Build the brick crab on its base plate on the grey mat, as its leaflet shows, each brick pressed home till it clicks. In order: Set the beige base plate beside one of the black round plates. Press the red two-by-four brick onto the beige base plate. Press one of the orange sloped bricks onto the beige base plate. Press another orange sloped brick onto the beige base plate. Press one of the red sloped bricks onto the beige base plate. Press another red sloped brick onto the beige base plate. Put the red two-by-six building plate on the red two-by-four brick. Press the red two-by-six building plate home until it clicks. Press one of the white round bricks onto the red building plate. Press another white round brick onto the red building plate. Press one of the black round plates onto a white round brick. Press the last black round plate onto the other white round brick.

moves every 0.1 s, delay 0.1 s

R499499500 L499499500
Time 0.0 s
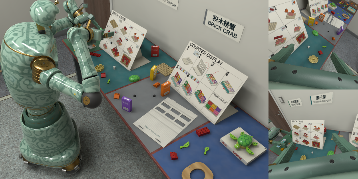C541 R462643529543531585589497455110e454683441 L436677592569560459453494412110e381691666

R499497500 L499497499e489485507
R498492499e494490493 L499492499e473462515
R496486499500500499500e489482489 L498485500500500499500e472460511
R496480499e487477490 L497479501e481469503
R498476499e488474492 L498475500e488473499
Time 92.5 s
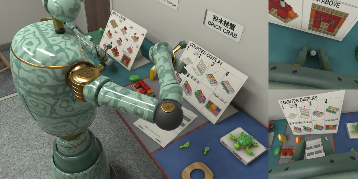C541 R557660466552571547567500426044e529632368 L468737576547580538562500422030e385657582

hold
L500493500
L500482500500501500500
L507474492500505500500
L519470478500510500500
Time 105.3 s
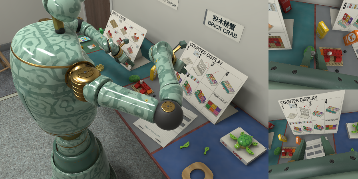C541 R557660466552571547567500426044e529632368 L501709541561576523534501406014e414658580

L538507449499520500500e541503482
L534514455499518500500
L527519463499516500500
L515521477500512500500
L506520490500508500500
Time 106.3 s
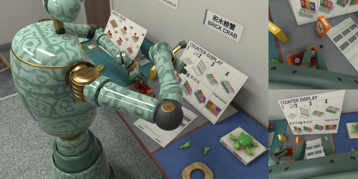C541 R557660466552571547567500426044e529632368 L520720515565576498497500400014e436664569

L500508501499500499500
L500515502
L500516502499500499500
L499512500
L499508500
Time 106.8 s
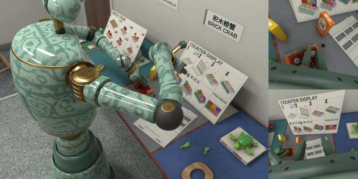C541 R557660466552571547567500426044e529632368 L521726516566575497497499400014e434667568

L499505500
hold
hold
L500501499
L500501498
hold
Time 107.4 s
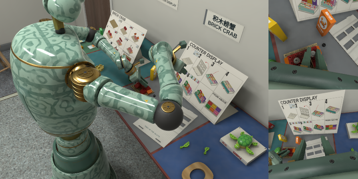C541 R557660466552571547567500426044e529632368 L521727516567575497497499400014e434668568

L499502499
L500503500
L500506500
L500505500
hold
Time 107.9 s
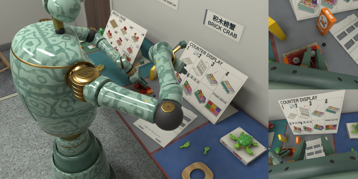C541 R557660466552571548567500426044e529632368 L520728516567575497497499400014e434669567

L500502500
L500501500
L500500500
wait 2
L500500500500500500519
hold
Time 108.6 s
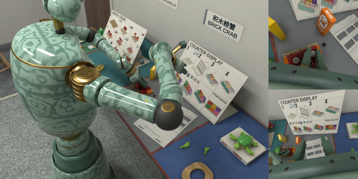C541 R557660466552571548567500426044e529632368 L520728516566575497497499400014e434669567

hold
hold
L499494500
L499483500
L492478495500495503500
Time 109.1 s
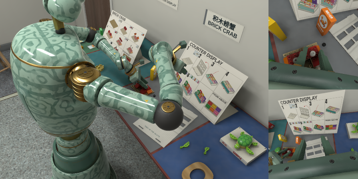C541 R557660466552571547567500426044e529632368 L520728516566575497497499400033e434668567

L478480487500487509500
L468490481500483513500
L465503479500482513500
L472512483499484511500
L484516490499488508500
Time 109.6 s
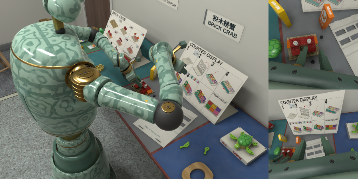C541 R557660466552571547567500426044e529632368 L509721509553584510519499402033e439668564

L492514496499493505500
L497507499
hold
hold
hold
hold
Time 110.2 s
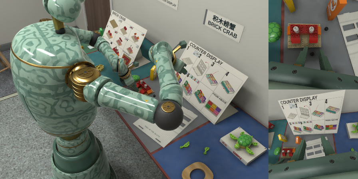C541 R557660466552571547567500426044e529632368 L504726506545588514531500405033e441671560

L498511498
L496522496
L496526497500499501500
L498525499
L499518500
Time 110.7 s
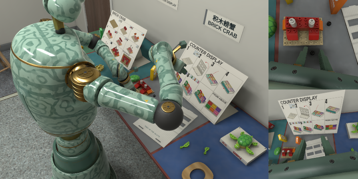C541 R557660466552571547567500426044e529632368 L503736505544589515531500405033e440675558

L499510500
L499504500
hold
hold
L499501500
L499498500
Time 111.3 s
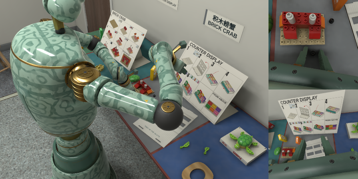C541 R557660466552571548567500426044e529632368 L503739505545588514531499405033e439677557

hold
L500498500
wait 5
L499499500
hold
hold
L499500500500500500467
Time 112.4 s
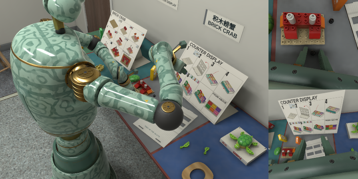C541 R557660466552571548567500426044e529632368 L503738505544589514531500405033e439677557

hold
hold
hold
L500497499
L500487499500501500500
